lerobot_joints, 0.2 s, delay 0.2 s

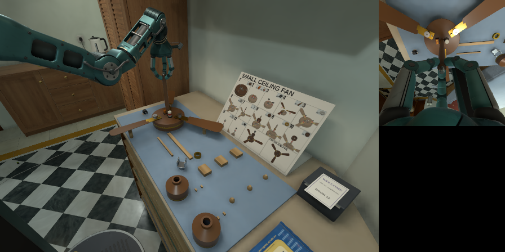R joints -21 50 72 22 -88 151, 611 243 276, 0 0 -100, -57 -82 0, 13, tips 0 -14 151, 12 7 151, -13 8 151. Torso joints 804. Base. Camera 277 -506 566, 43 69 -58, 84 -54 -2
{"j1.pos": -20.6, "j2.pos": 50.2, "j3.pos": 72.1, "j4.pos": 21.6, "j5.pos": -87.9, "j6.pos": 151.4, "grip.pos": 8, "thumb_x.pos": 0.0, "thumb_y.pos": -14.2, "thumb_z.pos": 151.1, "index_x.pos": 12.2, "index_y.pos": 7.0, "index_z.pos": 151.0, "middle_x.pos": -13.4, "middle_y.pos": 7.7, "middle_z.pos": 151.4, "t1.pos": 803.9, "forward.pos": 0.0, "left.pos": 0.0, "turn_left.pos": 0.0}

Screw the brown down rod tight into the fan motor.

{"j1.pos": -23.0, "j2.pos": 48.3, "j3.pos": 76.3, "j4.pos": 8.8, "j5.pos": -85.3, "j6.pos": 168.5, "grip.pos": 6, "thumb_x.pos": 0.0, "thumb_y.pos": 6.3, "thumb_z.pos": 139.1, "index_x.pos": -13.3, "index_y.pos": -8.0, "index_z.pos": 132.0, "middle_x.pos": 13.0, "middle_y.pos": -7.7, "middle_z.pos": 132.0, "t1.pos": 804.0, "forward.pos": 0.0, "left.pos": 0.0, "turn_left.pos": 0.0}
